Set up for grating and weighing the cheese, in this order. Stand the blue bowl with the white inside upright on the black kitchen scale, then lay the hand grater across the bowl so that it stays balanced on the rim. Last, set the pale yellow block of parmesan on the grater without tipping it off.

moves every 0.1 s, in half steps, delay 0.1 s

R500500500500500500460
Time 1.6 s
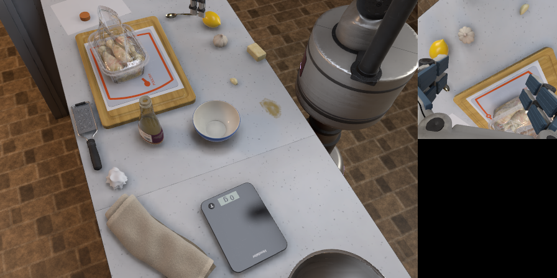C557 R504692504500600500461500408120e572584487

R500506486500498500460
R502514466498496500460
R504522442494492499460
R504528426490486500460
R505534412486480500460
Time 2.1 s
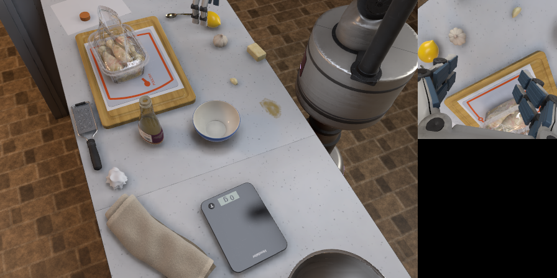C557 R504695496500600497465498406096e571584485

R506536406484476499460
R506538402482476499465
R506538402482476501500
R506538402481476503500
R506538402483476503500
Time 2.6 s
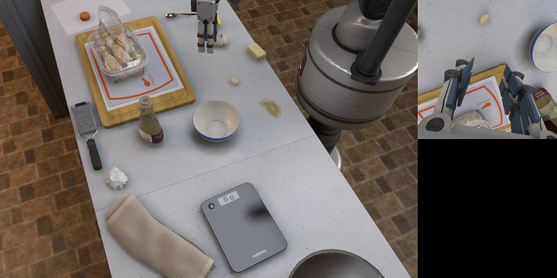C557 R506705471502599483485484402049e567587478

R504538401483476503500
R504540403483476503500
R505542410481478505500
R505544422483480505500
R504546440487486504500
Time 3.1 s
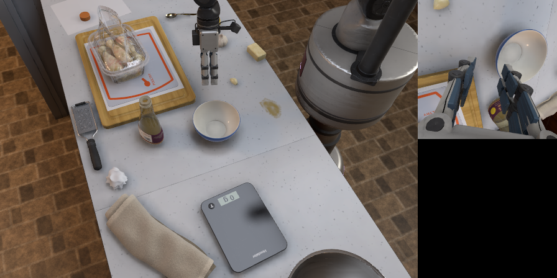C557 R507715446504595470506469405046e561593470

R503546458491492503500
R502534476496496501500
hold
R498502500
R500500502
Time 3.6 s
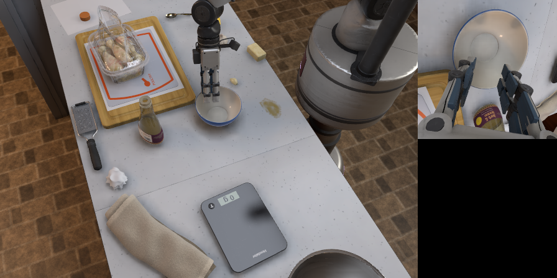C557 R508723438505594465512465407046e555599466

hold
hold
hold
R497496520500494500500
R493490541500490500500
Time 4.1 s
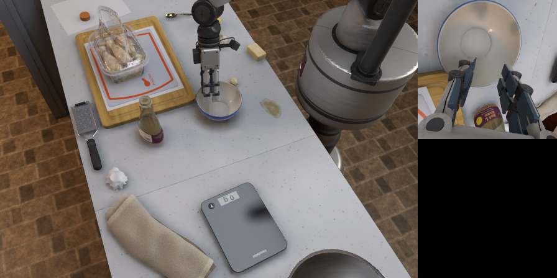C557 R508723438505594465513465407046e555599466

R489486563500484500500
R490484571500480500500
R491488567500482500500
R493494556500484500500
R497510532500488500500
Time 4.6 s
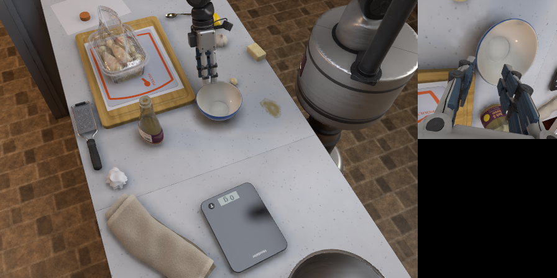C557 R506720455510594466526465410046e555599474

R500524512500492500500
R502522500502496500500
hold
hold
R500498500500500500500
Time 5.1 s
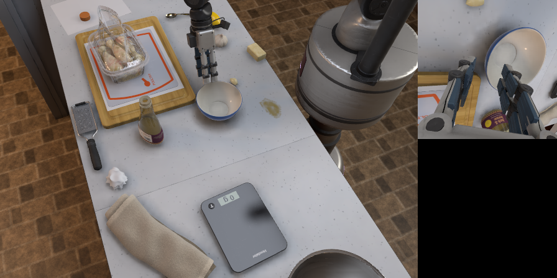C557 R506724457511594467531465412046e553602476

hold
R500502500
R512514502
R520526501
R521536497
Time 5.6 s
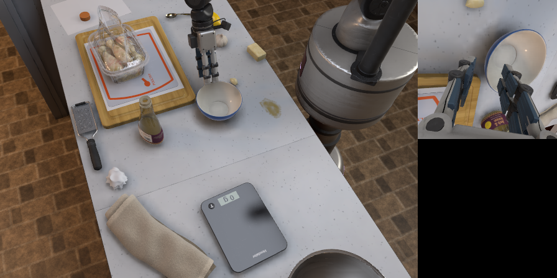C557 R506724457512594467531465412046e552602476

R515538494
R510534491
R504528490
R503516494
R500506498
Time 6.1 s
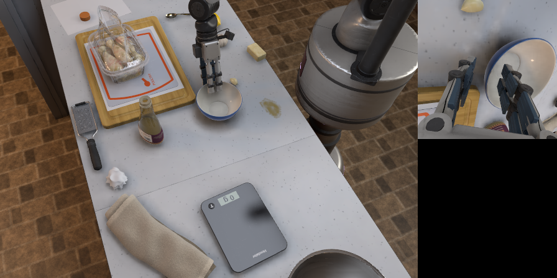C557 R510734456512594467531465412046e550606476

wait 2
R500500500500500500460
R500500500500500500460
R500500500500500500460
R500500500500500500460
hold
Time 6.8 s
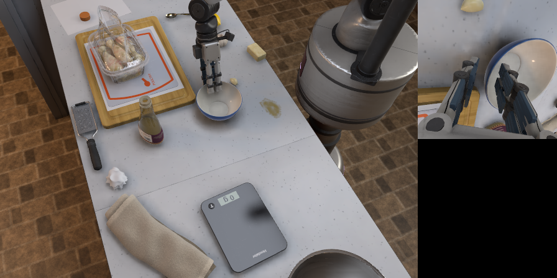C557 R510734456512594467531465412033e549606476

hold
hold
hold
hold
hold
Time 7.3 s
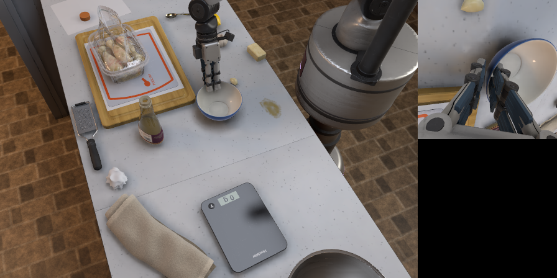C557 R510734456511594467531465411014e549606476

R500486498
R501466496
R501450482498498500500
R505446460498496500500
R507454432498492498500
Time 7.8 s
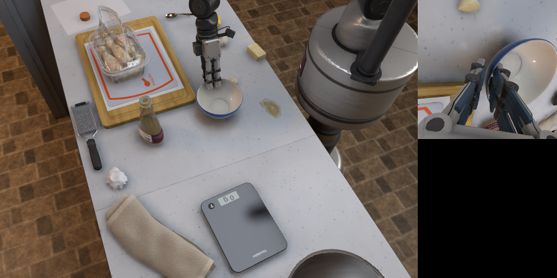C557 R510728454511594468532466412014e552602474

R509466408498488498500
R510478394498486500500
R510486390498486500500
R510490392496486499500
R510492390496486499500
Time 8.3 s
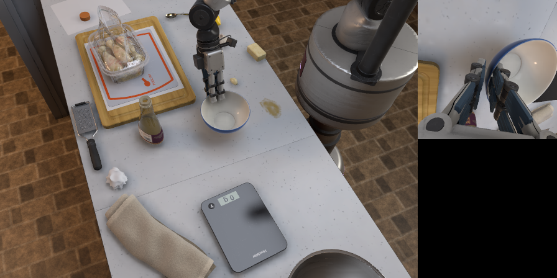C557 R512721431515594470540466415014e556599461

R510492390498486500500
R510490392498486500500
R510490390496484499500
R510492392496486499500
R510492392498486500500
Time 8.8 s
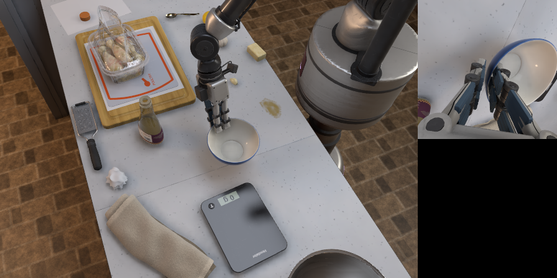C557 R515719402519594472552466421014e558603445

R510492392498486500500
R510492392496486499500
R510492392496486499500
R510492390498486500500
R510496390498486500500
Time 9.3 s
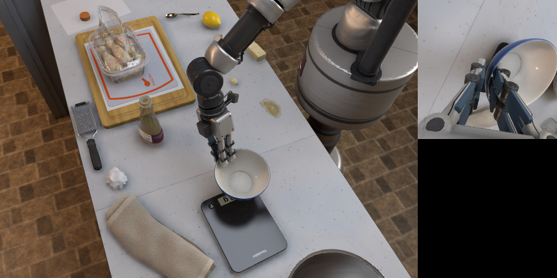C557 R518717374523594474561466429014e560612430

R511502398496488499500
R509510412496490499500
R505520432496492499500
R503532456
R500528478
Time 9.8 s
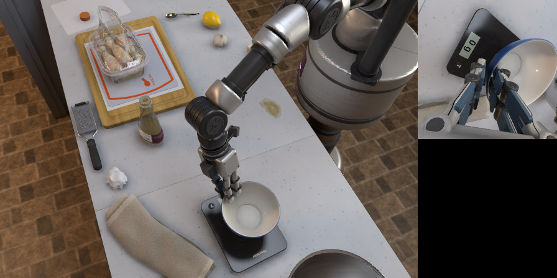C557 R520719349525594477569466436014e561630416

R499512494498500500500
hold
hold
R500498500498500498500
hold
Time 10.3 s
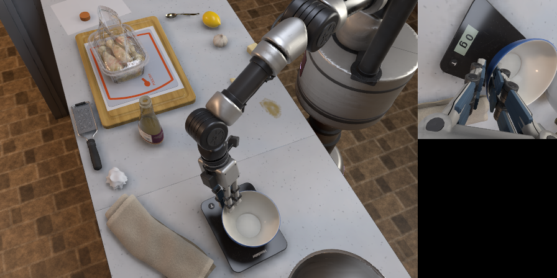C557 R520723346525594477569466437014e560635414

hold
R496512499
R494522497
R494526497
R496518497
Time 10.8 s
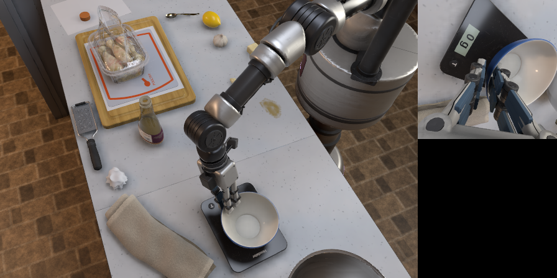C557 R520726346526594477569465437014e560638414

R500514500
R500510500
hold
hold
hold
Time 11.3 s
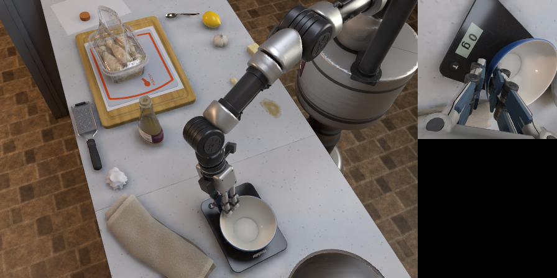C557 R519730346526594476569465437014e559642414

R502500500500500500526
hold
hold
hold
hold
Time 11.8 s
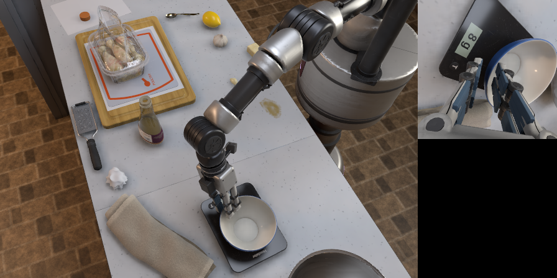C557 R520730345525594476569465437025e559641414

hold
R495488503
R488464510
R477444516499494506500
R468440521498484514500
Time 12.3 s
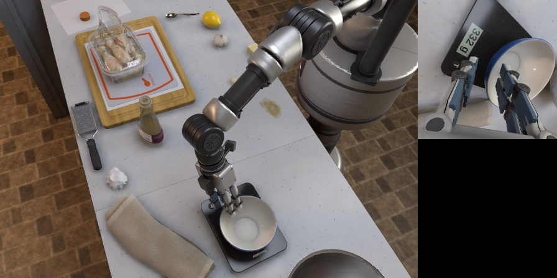C557 R518727346526594476569465437040e559640414

R462448522497476520500
R460462520498472524500
R463472518498470526500
R463476514500470526500
R461478516500470524500
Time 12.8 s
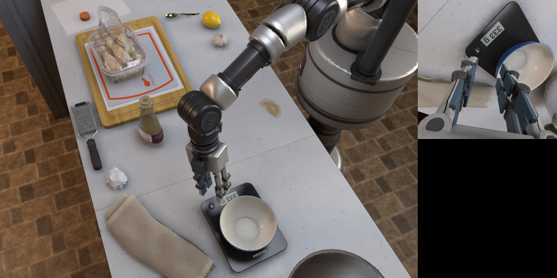C557 R509715352513597478586478454040e560629418

R461480516502470525500
R459482517502470527500
R461480516504470527500
R461482518504470525500
R459482515506470523500
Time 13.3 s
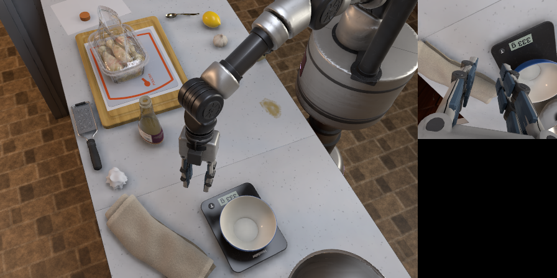C557 R499709356497598481598499479040e561623420

R459484517508470524500
R459482515508470526500
R461482516508470524500
R461482516508470524500
R459482515510470524500
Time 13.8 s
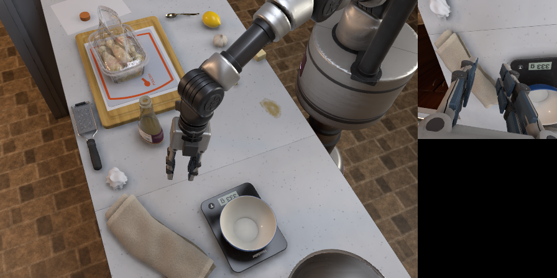C557 R488704360480597484597521508040e561619421

R459482515512470524500
R461482516514472525500
R461482518514472525500
R461482516514472523500
R459482515516472523500
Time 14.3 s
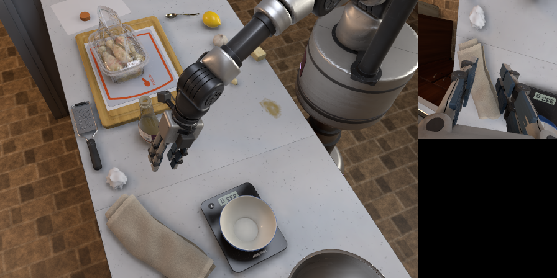C557 R478700364464592487585539536040e562617423

R459482517516472523500
R459482517518472523500
R461480518519474521500
R459482515521474522500
R459482515521474522500
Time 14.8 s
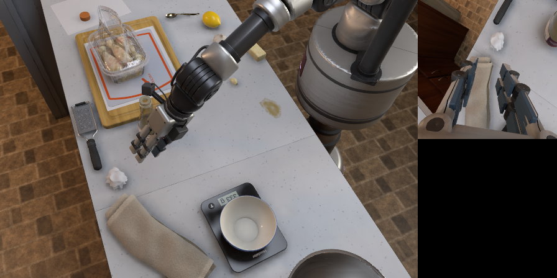C557 R467695369449585489564546562040e561616424

R461482516521476522500
R461480518523476522500
R459480515523476522500
R459482515525478522500
R459482515525478522500
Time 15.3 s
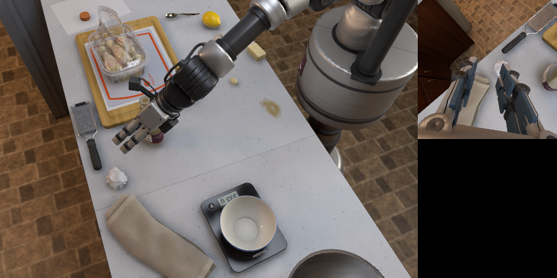C557 R456690373435576492538541583040e560616425

R461482516525478522500
R461482518527480521500
R459482517529480521500
R459482515527482521500
R459482515527482521500
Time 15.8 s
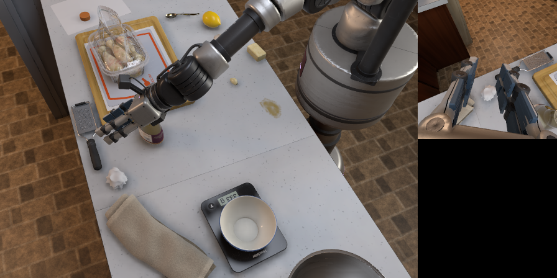C557 R445685378423563495514524596040e558618426

R459480517529484519500
R452478520528486517500
R448478522520490513500
R459480517511494510500
R480490509505496505500
